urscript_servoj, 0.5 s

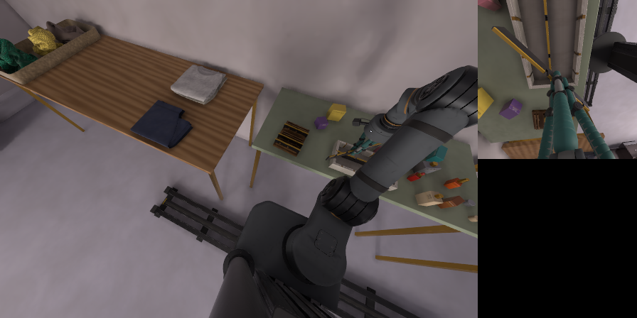R joints 10 6 33 102 -16 52 21, 575 -137 103, 0 -2 -100, -76 -65 2, 11. Torso joints 758. Base. Camera -2 196 753, 42 20 -89, 43 -90 0
servoj([0.1750, 0.1014, 0.5712, 1.7837, -0.2738, 0.9091, 0.3747])
rq_move(233)
set_torso([0.758])
set_base([0.000, 0.000, 0.0000])

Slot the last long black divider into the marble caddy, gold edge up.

servoj([0.1979, 0.2712, 0.5875, 1.8075, -0.2742, 0.8471, 0.8286])
rq_move(241)
